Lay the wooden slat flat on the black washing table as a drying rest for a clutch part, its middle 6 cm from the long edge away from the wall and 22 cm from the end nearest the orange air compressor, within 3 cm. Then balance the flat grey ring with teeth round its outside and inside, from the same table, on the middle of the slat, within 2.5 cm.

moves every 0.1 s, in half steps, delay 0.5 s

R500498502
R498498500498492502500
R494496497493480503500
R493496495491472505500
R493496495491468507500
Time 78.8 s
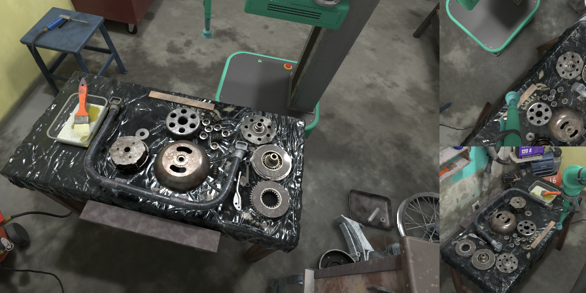C560 R499615406500600496564497423040e549482469

R491496492493468507500
R487494490492468509500
R487496490492466509500
R487496490492466509500
R486494488492466511500
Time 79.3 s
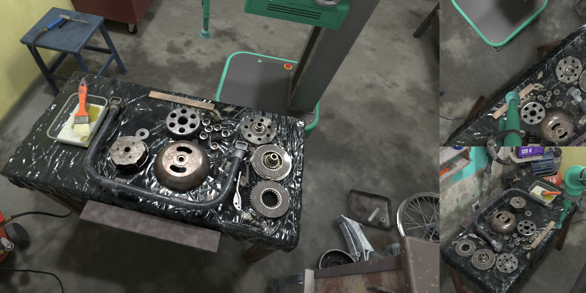C560 R497615405498600491577496437040e551482471

R484494487492466511500
R484494487492464513500
R484494487494464513500
R486494486494466513500
R484496485493466515500
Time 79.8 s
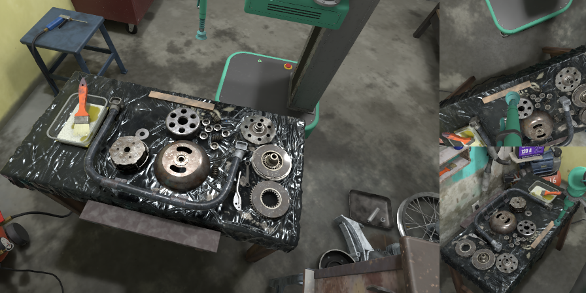C560 R494614402493598482594500465040e552483473

R482494485495464517500
R482492485495466517500
R484494487495466517500
R484494487497466518500
R484494485497466518500
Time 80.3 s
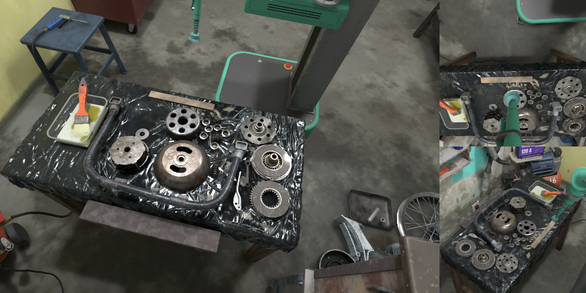C560 R489613398489596473599511497040e553484475

R484494485497468518500
R486494488499468520500
R486494488499468520500
R487496490499470520500
R487496490499470520500
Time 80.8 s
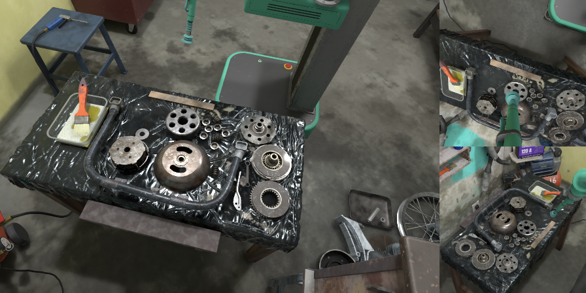C560 R485611393483592466592528529040e553486476

R489494490499470520500
R489496492501472520500
R491496492501474520500
R493496495501474518500
R494496497502482514500
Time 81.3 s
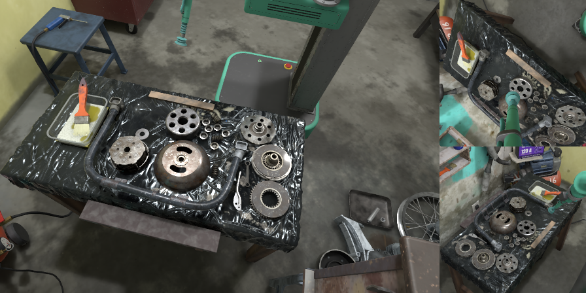C560 R481610390477588459573543553040e555489478

hold
hold
R500498502498500500500
hold
R500500502500500500500
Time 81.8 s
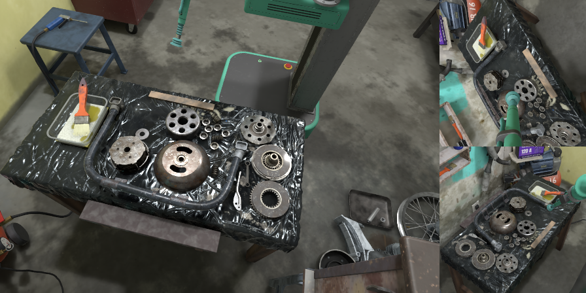C560 R478610388473584454550553568040e556492480

R500506500
R502516500e505530505
R502528502e507546507
R500538502e504546503
R498546500e498544498
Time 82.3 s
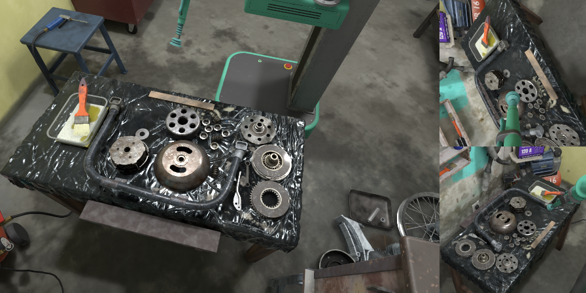C560 R478610388473584453549554568040e557493480

R500554502e496548497
R500548502e498548500
R500544502e500546500
R500540500e500544500
R500540500e500542500
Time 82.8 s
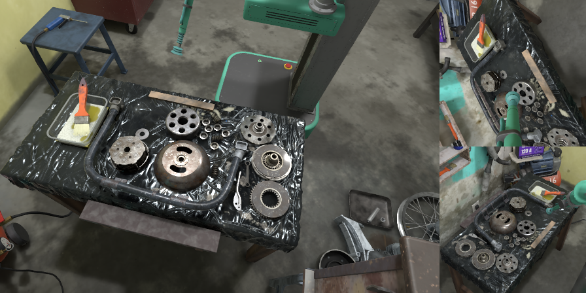C560 R478619388473584454549554569040e557503480

R500538500e500542500
R500538502e500542500
R502538502e502540500
R502536502e500538500
R500534500e500536500
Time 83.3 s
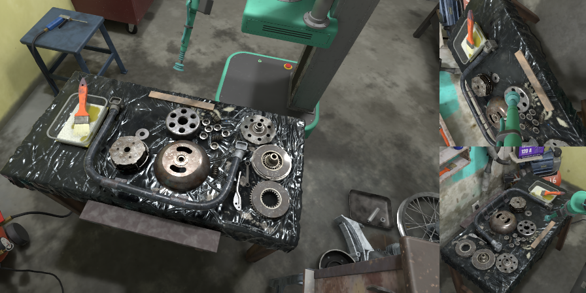C560 R478632388473584453549554569040e557516480

R500534500e500538500
R500538502e500540500
R500538502e500538500
R500530502e502534500
R500518500e504528503
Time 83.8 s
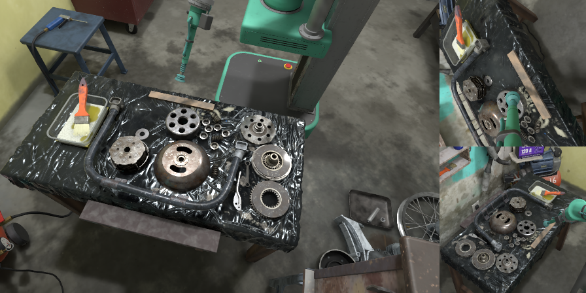C560 R478643388473584453549554568040e557526480

R500506500
Re500504500
hold
hold
R500504500509498491500
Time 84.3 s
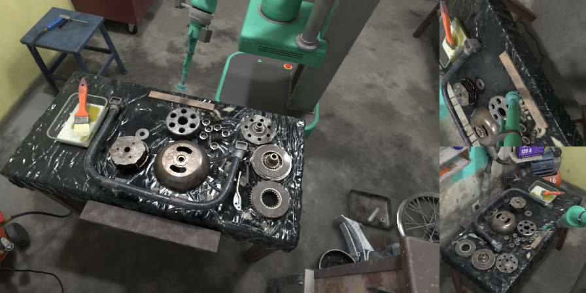C560 R478652388473584453549554568040e557536480

R500510500519498485500
R500516500525500482500e459500455
R500516500530500480500e455512450
R500516502530498480500e452518446
R498516502529498482500e452522444
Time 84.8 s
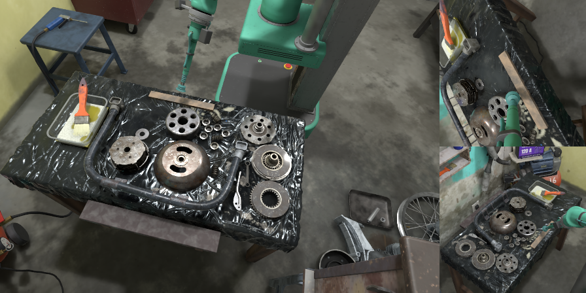C560 R479652387475586456550551570040e556536479

R500516502529500484500e454524444
R500514500529500486500e460524445
R500510500524500490500
R500508502517500493500
R500502502509500497500
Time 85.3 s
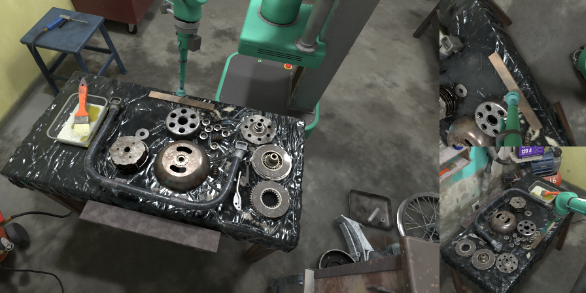C560 R478657387492598480556521580040e543539465

hold
hold
hold
hold
hold
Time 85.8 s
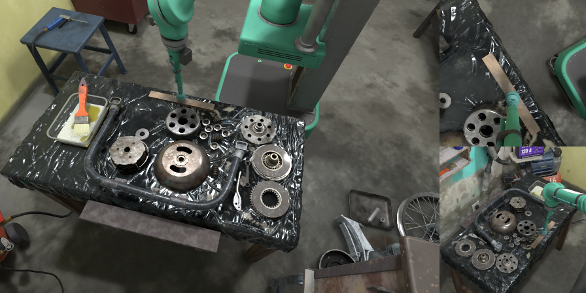C560 R478660387500600500557500582040e535543454

R502496502
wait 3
R500500502500500500460
R500502500
R500504500
R502506500
